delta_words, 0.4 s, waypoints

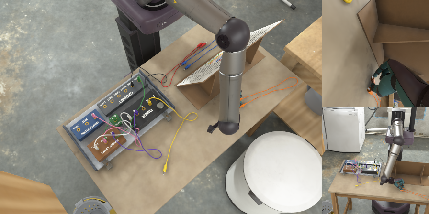R 277 1150 504, 64 71 30, -38 -6 92, 8, tips 12 32 124, 15 65 125, 6 44 74, -10 41 66, -21 39 60. Base. Camera 1149, -5 92 38, 100 5 0

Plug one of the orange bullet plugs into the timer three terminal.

R right 1 down 4 near 1 tipaway 0 close 4t503502501i500496500m500500500l500500500 B500500500
